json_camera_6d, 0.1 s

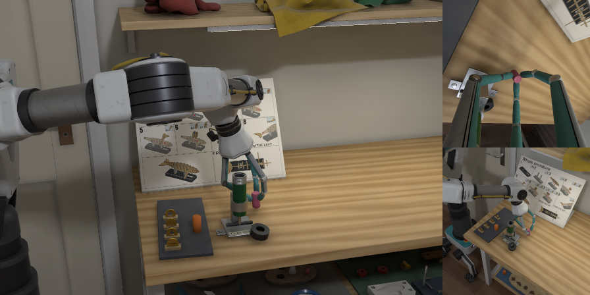R 86 121 1296, 33 80 51, 91 -41 5, 17, tips 0 -15 199, 15 8 199, -12 7 199. Camera 639, -1 -93 -37
{"arm": {"position": [0.086, 0.121, 1.296], "rotation": [-0.249, -0.445, 0.860, 0.911, -0.408, 0.053], "gripper": 0.017, "thumb": [0.000, -0.015, 0.199], "index": [0.015, 0.008, 0.199], "middle": [-0.012, 0.007, 0.199]}}

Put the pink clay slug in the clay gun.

{"arm": {"position": [0.081, 0.072, 1.265], "rotation": [-0.228, -0.444, 0.866, 0.915, -0.402, 0.035], "gripper": 0.001, "thumb": [0.000, -0.001, 0.194], "index": [-0.002, -0.001, 0.192], "middle": [0.005, -0.002, 0.193]}}
